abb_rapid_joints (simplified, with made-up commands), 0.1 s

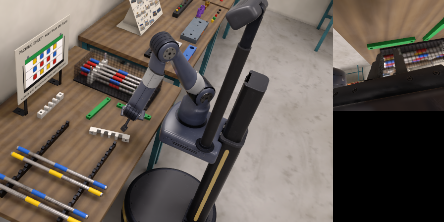R joints -48 49 112 -45 57 -20, 328 101 905, 19 -68 -71, 96 27 0, 24. Torso joints 573. Base. Camera -99 1425 2137, 15 -75 -64, -91 -36 21
MoveAbsJ [-48.0,48.7,111.9,-45.1,57.1,-19.8], v10, fine, tool0;
g_MoveTo 24.0;
Set_torso [572.9];
Set_base [0.0,0.0,0.0];

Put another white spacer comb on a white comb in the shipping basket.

MoveAbsJ [-48.0,48.6,112.0,-45.2,57.1,-19.7], v300, fine, tool0;
Set_base [26.4,52.3,0.0];
